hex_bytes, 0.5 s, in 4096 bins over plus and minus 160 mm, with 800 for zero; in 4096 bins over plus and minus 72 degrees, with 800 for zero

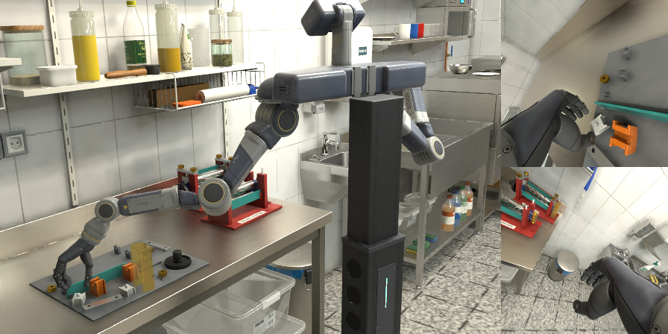R 510 407 2096, 0 100 0, -56 0 83, 39, tips 15 20 125, 21 74 125, 4 75 126, -12 74 122, -28 76 109. L -518 699 1378, 5 98 -17, 99 -3 10, 36, tips 15 -22 124, 21 -73 125, 4 -74 125, -12 -74 121, -27 -76 109. Base. Camera 768, -1 26 97, 100 3 0

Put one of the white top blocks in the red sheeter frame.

80080080080080080096380080080080080080080080080080080080080080080084D7FB9668008008009977F68978178007B280B8007E1806800800800800800800800800800
